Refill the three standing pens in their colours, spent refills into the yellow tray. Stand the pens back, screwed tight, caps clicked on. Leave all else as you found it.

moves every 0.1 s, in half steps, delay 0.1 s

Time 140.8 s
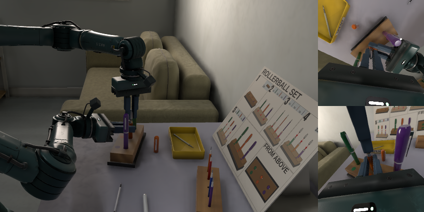C523 R484614483587519545545500411013e450593385 L482606480500600500415500448011e422555524

hold
hold
L500484500
L500464500500498500500
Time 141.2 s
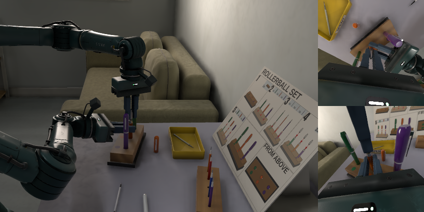C523 R484614483587519544545500411013e450593385 L482606480500600500415500448011e422554524

L500440498500490500500
L501426504500482500500
L511430532500476500500
L520446567500472500500
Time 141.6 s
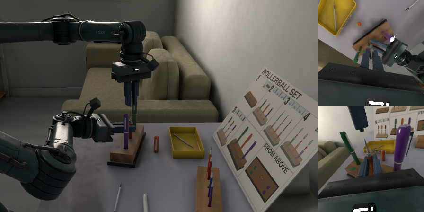C523 R484614483587519545545500411013e450593385 L483592482500600500421500438011e422548525

L528464592500470502500
R500500500500500500510 L532474603500472500500
R500498500500500500507 L533480607502472500500
R500494500 L532482603502472500500
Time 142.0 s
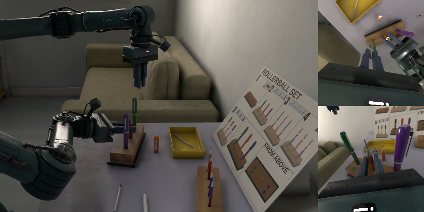C523 R484614483587519544545500411023e450593385 L490585503499600500436499423011e420544527

R500478500 L527486581500478500500
R500462500 L519490556500486498500
R500456500 L509494529502492499500
R500460500
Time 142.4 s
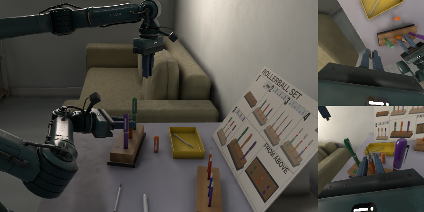C523 R484607483587519545545500411020e451591384 L494583516500600500446500416011e420542526

R500478500 L502500500
hold
hold
R500498500500502500487
